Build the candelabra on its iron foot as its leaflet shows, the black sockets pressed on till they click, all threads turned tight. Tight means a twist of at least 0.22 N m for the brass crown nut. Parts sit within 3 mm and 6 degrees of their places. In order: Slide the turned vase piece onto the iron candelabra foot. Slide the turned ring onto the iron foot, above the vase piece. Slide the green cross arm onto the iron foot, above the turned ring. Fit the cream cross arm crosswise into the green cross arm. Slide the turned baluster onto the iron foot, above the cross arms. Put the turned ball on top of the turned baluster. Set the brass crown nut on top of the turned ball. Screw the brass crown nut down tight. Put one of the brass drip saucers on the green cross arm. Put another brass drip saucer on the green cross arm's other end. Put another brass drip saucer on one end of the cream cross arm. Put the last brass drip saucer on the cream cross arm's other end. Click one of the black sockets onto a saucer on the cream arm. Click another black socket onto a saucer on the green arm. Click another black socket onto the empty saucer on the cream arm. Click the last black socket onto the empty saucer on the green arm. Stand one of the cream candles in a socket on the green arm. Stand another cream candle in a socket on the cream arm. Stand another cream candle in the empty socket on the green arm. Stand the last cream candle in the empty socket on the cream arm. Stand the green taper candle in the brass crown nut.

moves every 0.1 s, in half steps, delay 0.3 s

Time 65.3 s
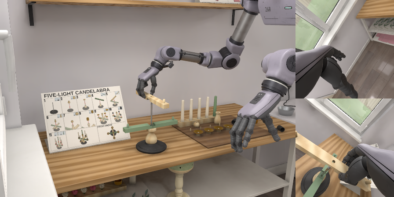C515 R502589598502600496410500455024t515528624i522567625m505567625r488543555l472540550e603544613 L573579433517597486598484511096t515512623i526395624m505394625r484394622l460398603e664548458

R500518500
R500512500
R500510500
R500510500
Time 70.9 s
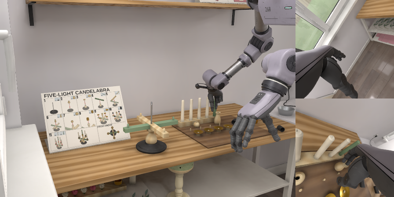C515 R604625667506600495547502588046t515516624i523577625m505577625r489540566l473538559e652524634 L573579433517597486598484511096t515512623i526395624m505394625r484394622l460398603e664548458

hold
hold
hold
hold
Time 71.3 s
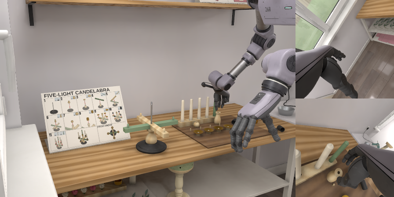C515 R610626672500600501558499582046t515516624i523577625m505577625r489540566l473538559e654522635 L573579433517597486598484511096t515512623i526395624m505394625r484394622l460398603e664548458

hold
R498516498498498500500
R498532498
R497540496498500500500
R500536498t500501500i500498500m500498500
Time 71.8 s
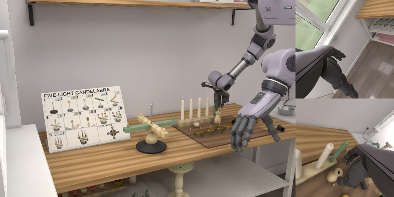C515 R610627672500600501557500582046t515516624i523577625m505577625r489540566l473538559e654523635 L573579433517597486598484511096t515512623i526395624m505394625r484394622l460398603e664548458

R500532500t500505500i499495500m500494500
R500526500t500508500i499491500m500491500
R500514500t500511500i499490500m500490500
Rt500510500i499489500m500489500
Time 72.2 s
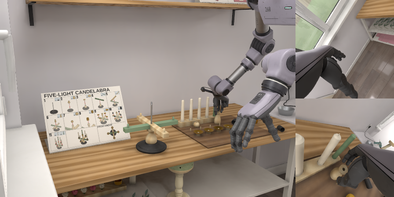C515 R610635672500600499557501582042t515518624i523575625m505575625r489540566l473538559e651530629 L573579433517597486598484511096t515512623i526395624m505394625r484394622l460398603e664548458

Rt500509501i499494500m500494500
Rt500503501i499494500m500494500
Rt500505498i500495498m500496498
Rt502520492i499487496m500489495r500500498l500500498
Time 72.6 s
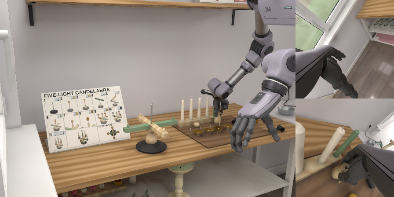C515 R610636672500600500557500582019t515529625i522563626m505563626r489540566l473538559e650531628 L573579433517597486598484511096t515512623i526395624m505394625r484394622l460398603e664548458

Rt504534484i499482493m500484491r500500497
Rt505537482i498481493m500482491l500500497
Rt505537482i498481492m500481490r500500497
Rt505537482i498479491m500478489r500500497l500500498
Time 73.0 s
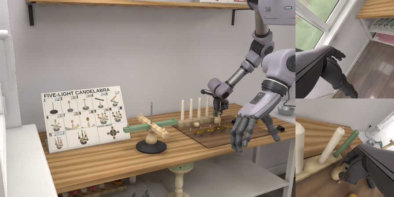C515 R610636672500600500557500582015t515531624i522561625m505562625r489540564l473538558e650531628 L573579433517597486598484511096t515512623i526395624m505394625r484394622l460398603e664548458

Rt505536482l500500498
Rt505534484i498480492m500479489r500500497l500500498
R500498500t505532486i498482493m500480490l500501498
R500478500t505530487m500481490r500501497l500501498
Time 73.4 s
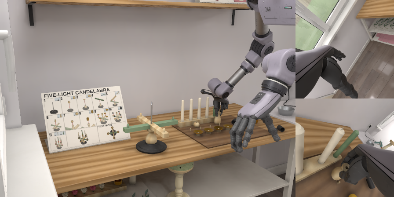C515 R610636672500600500557500582014t514532623i522561625m505562626r489540561l473538555e650531628 L573579433517597486598484511096t515512623i526395624m505394625r484394622l460398603e664548458

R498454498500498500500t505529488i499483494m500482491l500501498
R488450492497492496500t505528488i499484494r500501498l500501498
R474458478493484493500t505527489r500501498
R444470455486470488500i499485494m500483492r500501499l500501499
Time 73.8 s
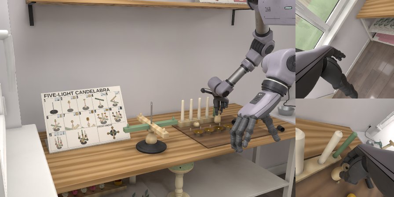C515 R610631671500600500557500582014t514532623i522561625m505562626r488541558l473539553e652527631 L573579433517597486598484511096t515512623i526395624m505394625r484394622l460398603e664548458

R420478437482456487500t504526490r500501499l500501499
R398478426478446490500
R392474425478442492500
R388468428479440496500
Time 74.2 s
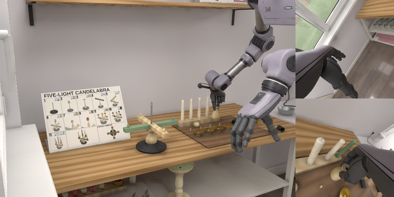C515 R599624662508599492538504592013t516532623i522559625m505561626r488542556l472540551e651526633 L573579433517597486598484511096t515512623i526395624m505394625r484394622l460398603e664548458

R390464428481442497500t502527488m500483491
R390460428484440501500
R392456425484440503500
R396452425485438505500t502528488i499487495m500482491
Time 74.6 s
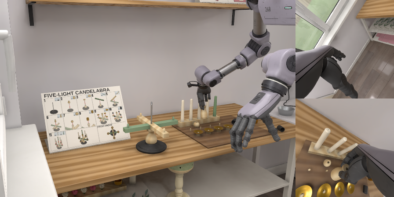C515 R576617646518597483496518598012t516533623i521558625m505561626r488543556l472540551e644533628 L573579433517597486598484511096t515512623i526395624m505394625r484394622l460398603e664548458

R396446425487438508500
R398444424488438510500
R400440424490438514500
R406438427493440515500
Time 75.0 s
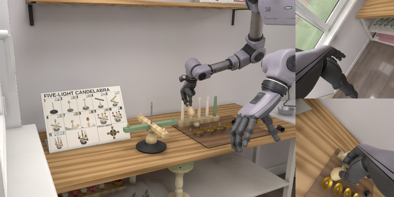C515 R554607630523596483453526584012t516533623i521558625m505562626r488543556l472540551e636539622 L573579433517597486598484511096t515512623i526395624m505394625r484394622l460398603e664548458

R408434425495440519500
R408430425498440523500
R412428426498440525500
R417426429502442524500
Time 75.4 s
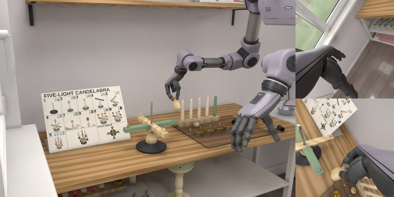C515 R533594614519597488419523553012t516533623i521558625m505562626r488543556l472540551e625545615 L573579433517597486598484511096t515512623i526395624m505394625r484394622l460398603e664548458

R421426430505444528500t501527488m500482490
R433434441506452525500
R451448454508460521500
R469478471507474515500
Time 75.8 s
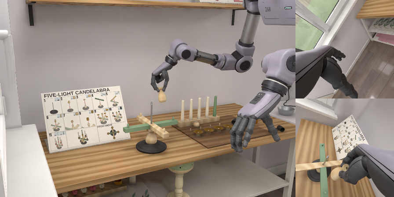C515 R513578599505600495401505513012t516533623i521558625m505562626r488543556l472540551e614548606 L573579433517597486598484511096t515512623i526395624m505394625r484394622l460398603e664548458

R483506485503486508500
R493512493501494504500t503529488m500480490
R498504498
hold
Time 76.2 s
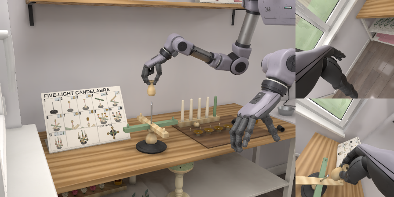C515 R505572592494600500400494492012t514533623i521558624m505562626r488543556l472540551e609549601 L573579433517597486598484511096t515512623i526395624m505394625r484394622l460398603e664548458

hold
R505504493504500501500t504528489i499489496m500481490
R507508485509500503500
R507508481509500503500
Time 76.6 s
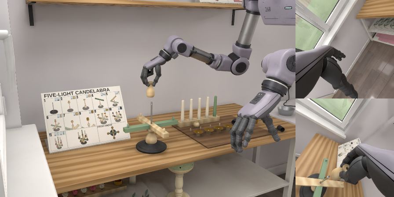C515 R505573592493600500401493491012t514533623i521558624m505562626r488543556l472540551e610549601 L573579433517597486598484511096t515512623i526395624m505394625r484394622l460398603e664548458

R506508485509500503500
R504508489t503526489i499489496
R505510491504500501500
R502514498
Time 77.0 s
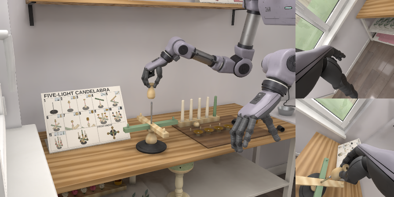C515 R506574589491599506401492491012t515533624i521558625m505562626r488543556l472540551e612551593 L573579433517597486598484511096t515512623i526395624m505394625r484394622l460398603e664548458

R502520500
R500518502
R500512500
R500510500
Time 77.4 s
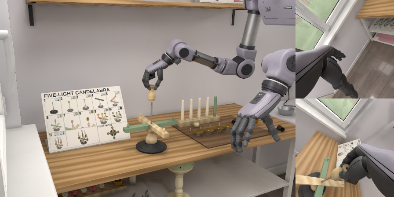C515 R507577588491599508401491491012t515533623i521558625m505562626r488543556l472540551e613552590 L573579433517597486598484511096t515512623i526395624m505394625r484394622l460398603e664548458

R500510500
hold
hold
hold
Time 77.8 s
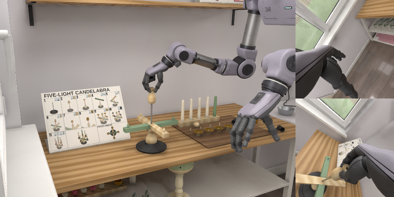C515 R507580588491599508401491491012t515533623i521558625m505562626r488543556l472540551e614552590 L573579433517597486598484511096t515512623i526395624m505394625r484394622l460398603e664548458

R500526498
R500554498i499490497
R500574500
R500582500
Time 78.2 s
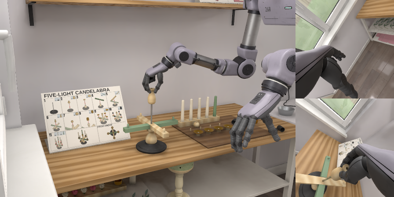C515 R507582588491599508401491491012t515533623i521558625m505562626r488543556l472540551e614552589 L573579433517597486598484511096t515512623i526395624m505394625r484394622l460398603e664548458

R502582500t503525490
R502570500
R500550500t503524490i499491496m500482490
R500530500t503523491
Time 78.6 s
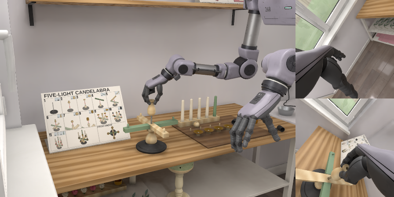C515 R507599588491599507401492491012t515533623i521558625m505562626r488543556l472540551e616552588 L573579433517597486598484511096t515512623i526395624m505394625r484394622l460398603e664548458

R500516500
Rt503526490m500482490
Rt503528488i499490496m500481489
Rt503529488m500480489
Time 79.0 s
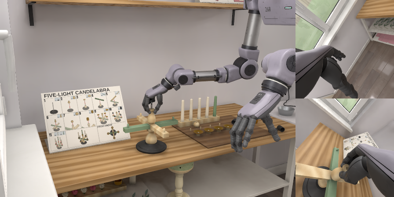C515 R507606588490599508401491491012t515532623i521558624m505562625r488543556l472540551e616552587 L573579433517597486598484511096t515512623i526395624m505394625r484394622l460398603e664548458

Rt502522492i499492497m500484492
Rt501508498i500497499m500494498
Rt500499500i500501500m500501500
hold
Rt500499500i500501500m500501500
Ri500501500
Rt500498500i500503500m500502500
Rt500493500i501509500m500506499r500499503l500499502
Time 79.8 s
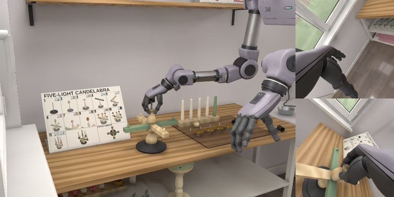C515 R507606588490599508401491491017t515530624i522560625m505564626r488543556l472540551e615552587 L573579433517597486598484511096t515512623i526395624m505394625r484394622l460398603e664548458

Rt500489500i501512500m500510499r500498506l500499504
Rt500493501i501509501m500507500r500497507l500499505
Rm500503500r500499506l500499505
Rt500501500r500500504l500499504
R500494500t500500499i500501500m500501500r500500503l500499503
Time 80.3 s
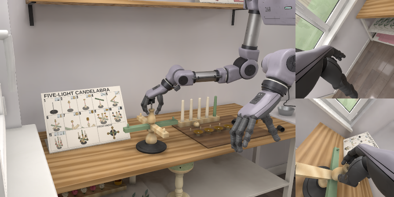C515 R507607588491599508401491491036t515521624i523571625m505573625r489540561l473539554e616552587 L573579433517597486598484511096t515512623i526395624m505394625r484394622l460398603e664548458

R500470500t500499500i500502500l500499502
R500448502
R498448514498510498500t500496500i500505500m500504500l500500501
R501466530495522495500t500494500i501506500m500506500
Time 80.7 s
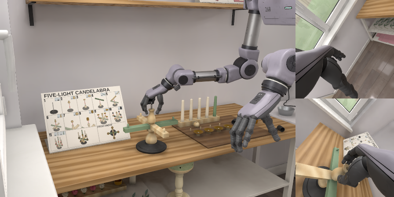C515 R507604588490599508401491491038t515521624i523573625m505574625r489540566l473538559e616552587 L573579433517597486598484511096t515512623i526395624m505394625r484394622l460398603e664548458

R507494554492538489500t500495500
R518522568489552486500
R537544575488562480500
R555558572488564478500
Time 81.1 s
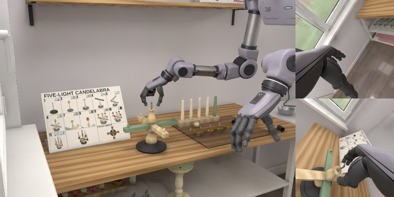C515 R508597594495600505400495506049t515515624i523579626m505579625r489540566l473538560e615552591 L573579433517597486598484511096t515512623i526395624m505394625r484394622l460398603e664548458

R567564572490568477500
R568560567492568479500
R570558567495572481500
R572552567497572482500
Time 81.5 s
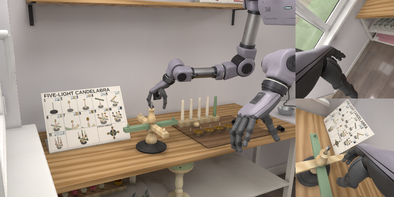C515 R519608609510599494414512550050t515514624i523579626m505580625r489540566l473538560e616551599 L573579433517597486598484511096t515512623i526395624m505394625r484394622l460398603e664548458

R572546565502572486500
R573542560504572489500
R575542556507572491500
R579540555509574492500
